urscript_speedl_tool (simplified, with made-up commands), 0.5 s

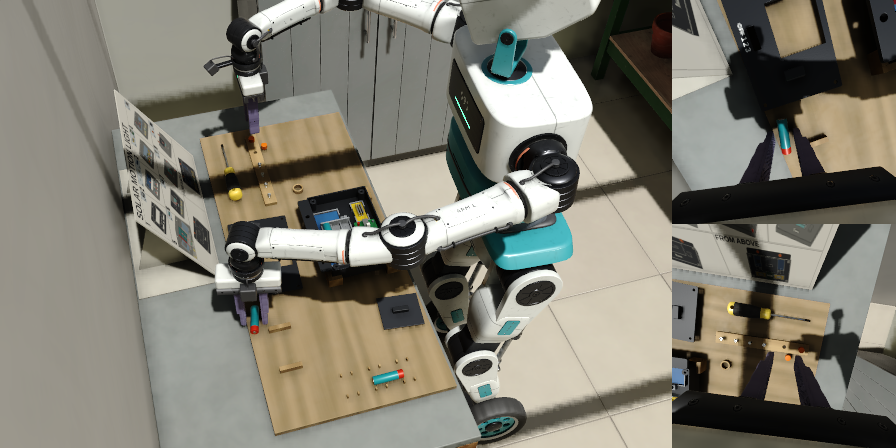R -200 1327 1448, 0 100 0, -28 0 96, 37. L -169 1421 940, 0 100 0, 100 0 5, 34. Base. Camera 2312, 0 76 65, 100 0 0

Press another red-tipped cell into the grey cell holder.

right: speedl(in_tool([0.000, 0.000, 0.000, 0.00, 0.00, 0.00]), a=5)
right: rq_move(181)
left: speedl(in_tool([0.000, 0.000, 0.002, 0.01, 0.01, 0.00]), a=5)
left: rq_move(255)
set_base([0.000, 0.000, 0.000])
